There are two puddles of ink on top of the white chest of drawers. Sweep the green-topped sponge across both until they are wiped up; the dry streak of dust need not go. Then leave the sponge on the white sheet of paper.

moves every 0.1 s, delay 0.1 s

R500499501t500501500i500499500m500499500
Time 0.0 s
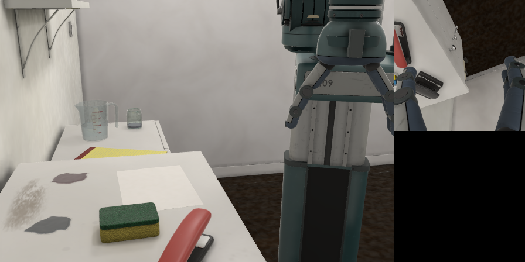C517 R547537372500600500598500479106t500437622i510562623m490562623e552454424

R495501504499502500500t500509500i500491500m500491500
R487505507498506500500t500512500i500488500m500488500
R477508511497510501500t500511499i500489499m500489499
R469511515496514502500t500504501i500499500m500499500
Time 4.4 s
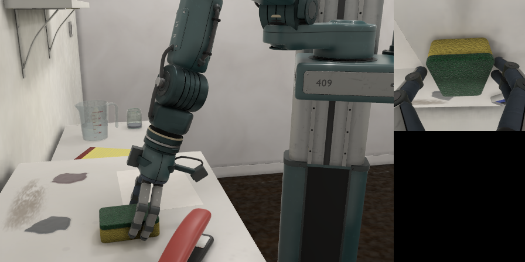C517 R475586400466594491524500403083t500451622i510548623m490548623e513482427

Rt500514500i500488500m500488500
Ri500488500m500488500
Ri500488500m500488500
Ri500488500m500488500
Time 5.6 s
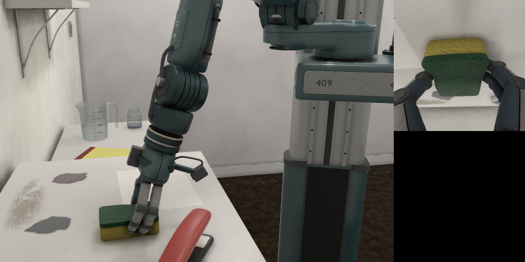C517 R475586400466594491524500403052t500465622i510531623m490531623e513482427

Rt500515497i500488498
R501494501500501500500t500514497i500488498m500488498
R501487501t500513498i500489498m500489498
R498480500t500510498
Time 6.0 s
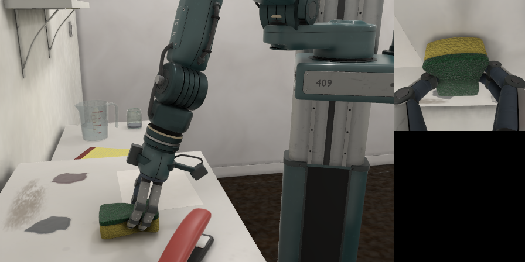C517 R475584400466594492523500403037t500474621i510525623m490525623e513482427

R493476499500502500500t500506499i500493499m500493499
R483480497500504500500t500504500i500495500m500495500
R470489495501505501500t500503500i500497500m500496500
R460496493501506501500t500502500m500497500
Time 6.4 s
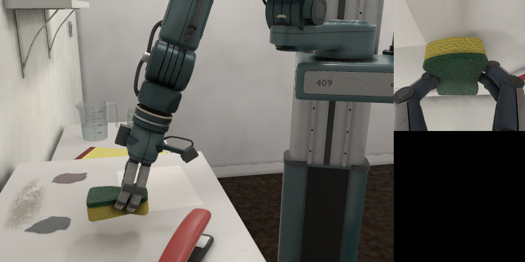C517 R469576399466594493519500402037t500473622i510524623m490524623e513476426

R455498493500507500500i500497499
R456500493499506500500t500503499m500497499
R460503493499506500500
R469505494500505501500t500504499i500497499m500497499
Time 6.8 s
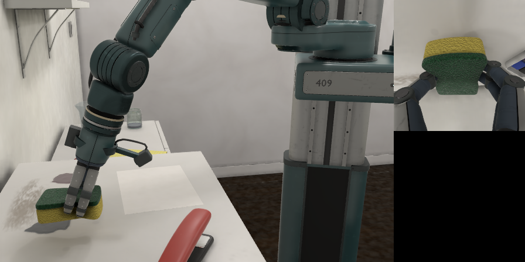C517 R450576396466594497510500400042t500470622i510526623m490526624e507486426

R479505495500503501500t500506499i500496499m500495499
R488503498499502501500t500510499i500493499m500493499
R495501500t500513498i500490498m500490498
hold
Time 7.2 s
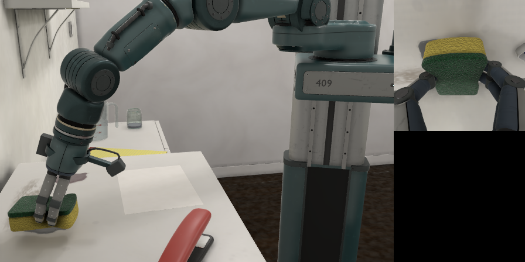C517 R442579394466594498505500400041t500470622i510526623m490526624e504500426

R501498500500500501500t500509498i500492498m500492498
Rt500506499i500495499m500495499
Rt500504499i500496499m500496499
R501500501t500503500i500497500m500497500
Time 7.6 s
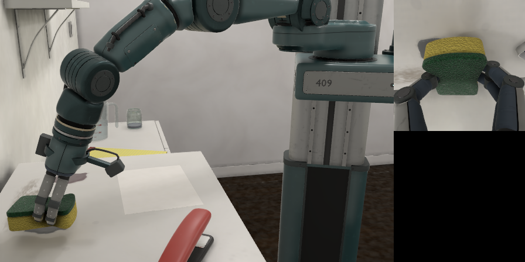C517 R442579394465594498505500400037t500472622i510524623m490524623e504501426

R501507501t500503500i500498500m500498500
R501515502t500503500
R501518504
R499516509
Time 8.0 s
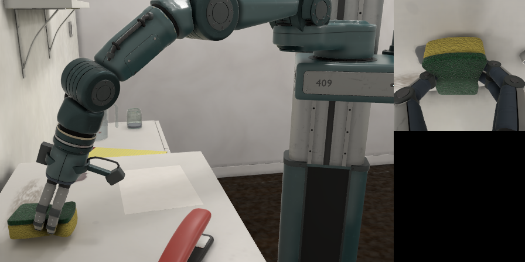C517 R442583394465594498505500400042t500469623i510526624m490526624e504504426

R496509520500499500500t500504499i500497499m500497499
R493503531500498500500t500505499i500496499m500496499
R492501538t500507499i500494499m500494499
R491500540500499500500t500510498i500491498m500491498
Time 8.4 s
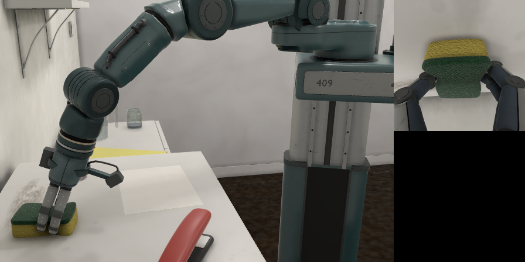C517 R439587403465594498507500400043t500470622i510527623m490527624e502504430

R492500541500498500500t500511498i500490498m500490498
R494500541500498500500
R496500540500498500500t500506499i500493499m500493499
R498499540t500504499i500495499m500495499
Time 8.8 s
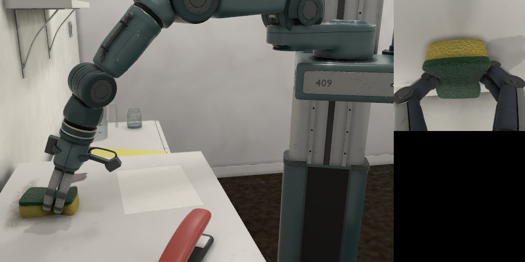C517 R436587420465594497509500400038t500473622i510525623m490525623e497498439

R498499540500499500500t500503500i500496500
R498500540500498500500t500503500i500497500m500496500
R499500540t500503500m500496500
R500500540500498500500t500503500m500496500
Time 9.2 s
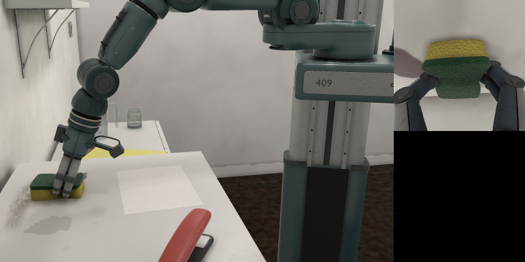C517 R434587436465594496512500401041t500471622i510526624m490526623e493493450

R500500540i500496499m500496499
R501500540500498500500
R501500540t500503499i500496499
R501499538500498499500t500505499i500495499m500494499
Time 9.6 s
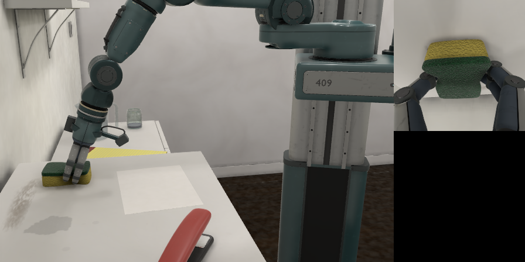C517 R434587453465593494514500401043t500470623i510527623m490527624e491490463

R502494531t500507499i500493499m500493499
R503489523t500511498i500491498m500490498
R504484512t500513498i500490498m500489498
R505482504t500511498m500491498
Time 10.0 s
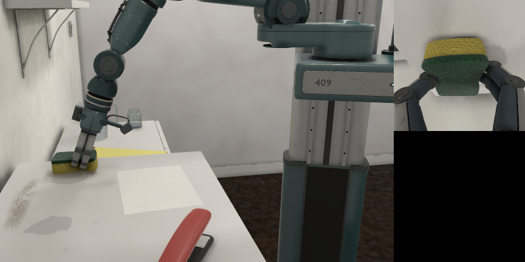C517 R434584466466594494516499401040t500471622i510525623m490525623e491487473

R503488500t500507499i500494499m500494499
R502495500501500500500t500505499i500496499m500496499
R501499500t500504499
Rt500503500i500497500m500497500
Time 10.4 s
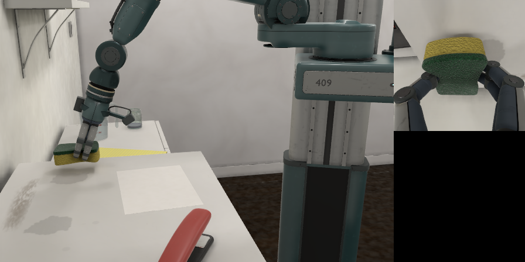C517 R435580466466594495516500401038t500472622i510524623m490524623e492483475

R502500499t500503500i500497500m500497500
R509499496500498500500i500497500m500497500
R519498491500496500500t500504499
R531497485500494500500i500497499
